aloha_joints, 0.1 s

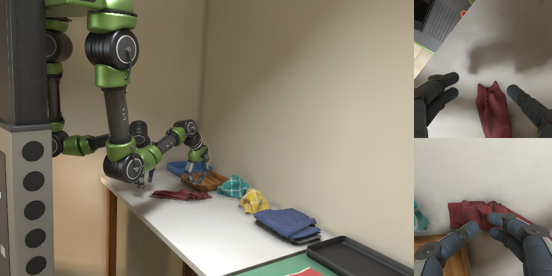R joints -13 3 108 -16 -73 -157, 532 -145 885, 0 0 -100, -98 19 0, 12, tips 0 -14 145, 12 15 146, -12 15 146. L joints -45 -6 113 -38 -92 -114, 382 13 862, 0 0 -100, 89 45 0, 65, tips 0 42 146, 12 -41 147, -12 -41 147. Torso joints 655. Base. Camera -501 -1237 1376, 69 70 -20, 72 -69 6
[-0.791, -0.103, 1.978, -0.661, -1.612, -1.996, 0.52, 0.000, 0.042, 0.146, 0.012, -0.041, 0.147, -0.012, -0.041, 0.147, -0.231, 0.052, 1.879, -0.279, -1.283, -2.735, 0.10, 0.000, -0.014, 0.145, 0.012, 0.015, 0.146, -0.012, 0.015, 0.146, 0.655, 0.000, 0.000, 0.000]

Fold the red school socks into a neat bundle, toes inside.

[-0.789, -0.072, 1.946, -0.669, -1.632, -1.972, 0.52, 0.000, 0.042, 0.146, 0.012, -0.041, 0.147, -0.012, -0.041, 0.146, -0.231, 0.068, 1.863, -0.279, -1.283, -2.736, 0.09, 0.000, -0.015, 0.145, 0.012, 0.014, 0.146, -0.012, 0.015, 0.146, 0.655, 0.000, 0.000, 0.000]
